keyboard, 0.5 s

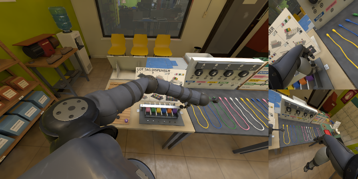R 524 176 71, 0 100 0, 72 0 69, 96, tips 15 -12 123, 21 106 124, 4 106 125, -13 107 122, -28 104 102. L 389 582 407, 1 100 0, -6 0 -100, 18, tips 15 -23 124, 16 -68 125, 6 -44 74, -10 -40 66, -21 -39 59. Base. Head 46 45. Camera 681, 0 71 70, 100 0 0

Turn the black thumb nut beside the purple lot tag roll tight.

L> a27 r1 s2 q2 x8 thumb -1 -1 0
